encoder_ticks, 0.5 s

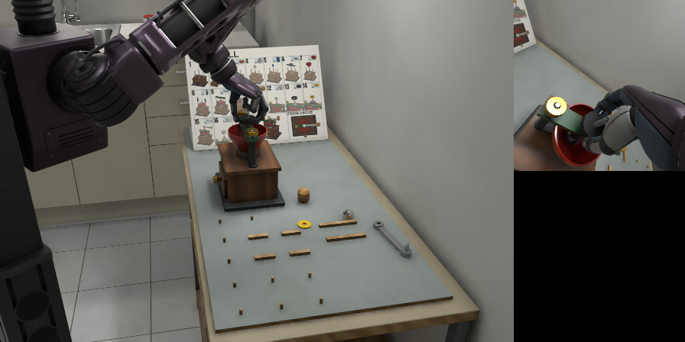R joints 124 15 -133 116 81 -75 139, 474 -88 212, 0 0 -100, 71 -70 0, 36, tips 13 13 104, 20 62 105, 5 61 105, -9 35 47, -18 35 43. Torso joints 687. Base. Camera -318 -889 656, 63 62 -46, 70 -72 0
3460,2223,533,3369,2968,1194,3634,36,13,13,104,20,62,105,5,61,105,-9,35,47,-18,35,43,687,0,0,2048

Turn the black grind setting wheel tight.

3429,2434,564,3475,2700,1389,3194,48,12,9,105,20,69,105,5,69,106,-8,34,50,-17,33,47,688,0,0,2048
